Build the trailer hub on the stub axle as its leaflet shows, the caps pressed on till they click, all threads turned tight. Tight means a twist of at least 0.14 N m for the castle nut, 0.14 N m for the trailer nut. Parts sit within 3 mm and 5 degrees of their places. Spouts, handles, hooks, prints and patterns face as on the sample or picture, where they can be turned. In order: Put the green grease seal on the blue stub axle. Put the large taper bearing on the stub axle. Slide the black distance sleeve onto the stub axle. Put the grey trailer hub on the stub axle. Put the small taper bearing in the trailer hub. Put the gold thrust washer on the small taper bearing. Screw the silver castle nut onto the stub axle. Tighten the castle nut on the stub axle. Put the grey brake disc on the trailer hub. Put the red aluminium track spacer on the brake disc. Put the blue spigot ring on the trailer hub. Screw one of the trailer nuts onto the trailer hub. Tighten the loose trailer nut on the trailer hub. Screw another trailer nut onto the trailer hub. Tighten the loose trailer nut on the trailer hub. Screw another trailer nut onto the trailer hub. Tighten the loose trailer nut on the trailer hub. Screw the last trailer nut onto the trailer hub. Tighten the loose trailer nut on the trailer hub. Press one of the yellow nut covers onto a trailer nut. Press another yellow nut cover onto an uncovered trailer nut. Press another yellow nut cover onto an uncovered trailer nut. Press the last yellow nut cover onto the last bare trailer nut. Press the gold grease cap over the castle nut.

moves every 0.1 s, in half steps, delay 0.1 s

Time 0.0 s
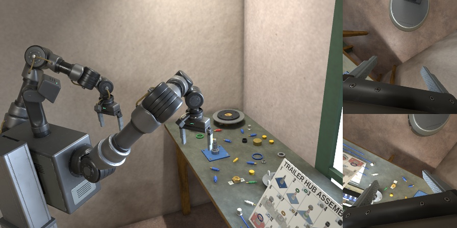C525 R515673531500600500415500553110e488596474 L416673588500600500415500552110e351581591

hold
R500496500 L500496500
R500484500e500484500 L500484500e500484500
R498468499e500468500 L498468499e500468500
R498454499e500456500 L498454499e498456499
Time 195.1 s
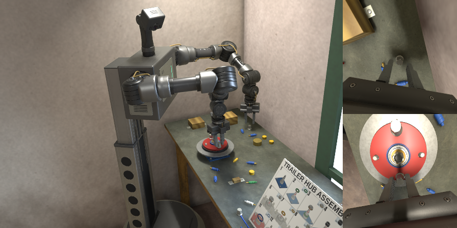C525 R547722611500600500584500554027e549614563 L604733688500600500595500470034e577629729

R500498500500424500500
R499500502500468500483
hold
R500500497500510500500
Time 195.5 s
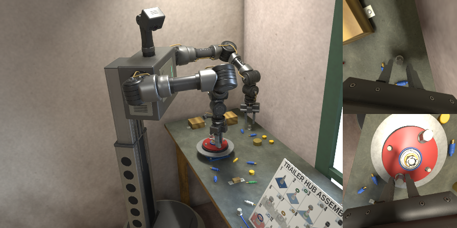C525 R547722611500600500552500585027e549612565 L604733688500600500595500470034e577629729

R500500497500552500500
R500500500500594500500
R500500500500618500500
R500500500500622500493
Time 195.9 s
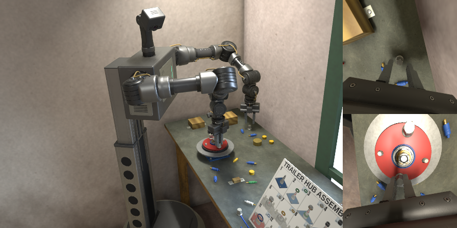C525 R547722611500600500584500555017e549615563 L604733688500600500595500470034e577629730

R498500499500624500500
R498500499500624500500
R498500499500626500500
R498500499500624500500
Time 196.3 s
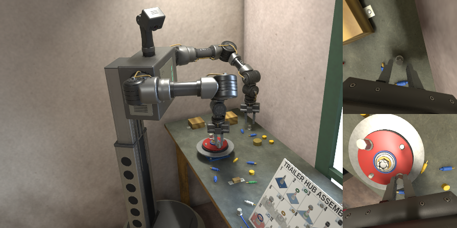C525 R547722611500600500595500470017e549621560 L604733688500600500595500470034e577629730

R498500499500626500500e498520489
R498500499500624500500
R498500499500624500500
R498500499500624500500e499506494
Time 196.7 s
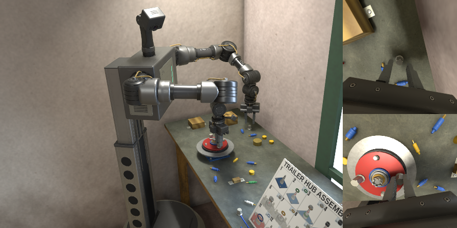C525 R547722611500600500536500407017e549625557 L604733688500600500595500470034e577629730

R497500500500624500500e500498500
R497500500500626500500
R497500500500624500500e500494503
R499500502502624501500
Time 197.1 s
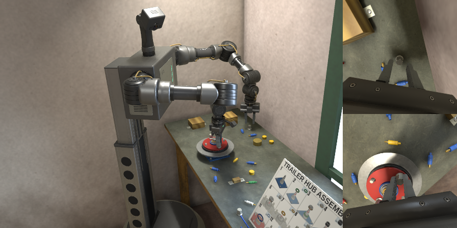C525 R547722611500600500451500413017e548628556 L604733688500600500595500470034e577628729

R499500502500624500500e500502503
R499500502500624500500e500498503
R499500502500624500500e500500500
R499500502500624500500e500502500
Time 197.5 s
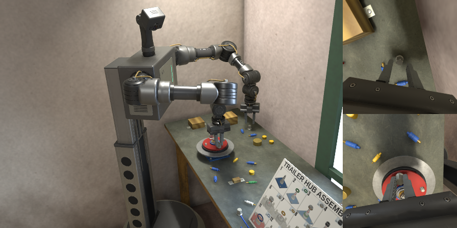C525 R547722611500600500402500482017e549627557 L604733687500600500595500470034e577629729

R499500502500626500500e500498503
R500500503500626500500
R500500503500626500500e499512494
R502500501500616500500e500508497
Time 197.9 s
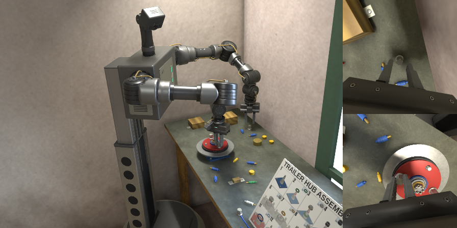C525 R547722611500600500425500566017e548627557 L604733688500600500595500470034e577628729

R502500501500574500500
R502500501500530500500
hold
hold
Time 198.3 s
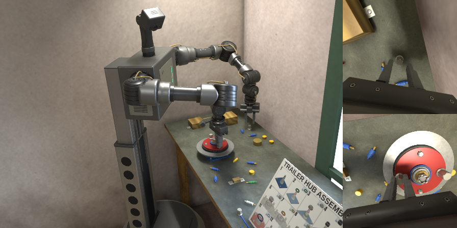C525 R547722611500600500460500592017e548629556 L604733688500600500595500470034e577629730

R500500500500498500510 L498516499500498500500
R500500500500490500500 L498532499500496500500
R500500500500450500500e502482504 L498536499
R500500500500406500500 L500528500498498499500
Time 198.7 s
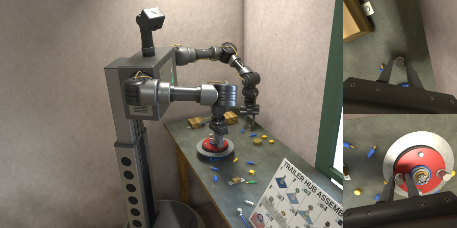C525 R547722611500600500455500589027e548629556 L604737687500600500596500472034e577631729

R500498500500382500500 L498516499
R497498500500380500500
R500498500500378500500e502472514
R498500499500378500500
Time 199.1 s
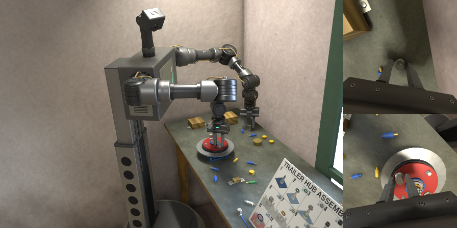C525 R547722611500600500404500528027e549624558 L604740687500600500596499472034e577634729

R500500500500378500500
R500500500500378500500e502472511
R501500498500378500500
R500498500500378500500
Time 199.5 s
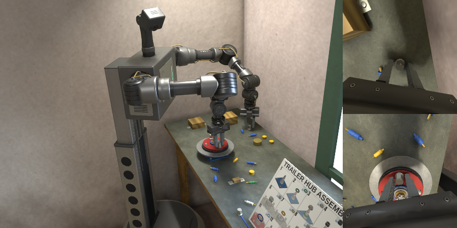C525 R547722611500600500417500444027e549619561 L604740687500600500596500472034e577633728

R497500500500380500500
R500498500500378500500e500494500
R500500500502376501500
R500500500502378501500e500504497
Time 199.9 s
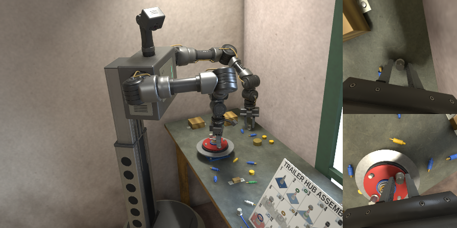C525 R547722611500600500488500401027e549615563 L604740687500600500596499472034e577633728

R501500498500378500500
R500500500501378498500e500498500 L500500500
R500500500501378498500e500506497
R500500500500378500500
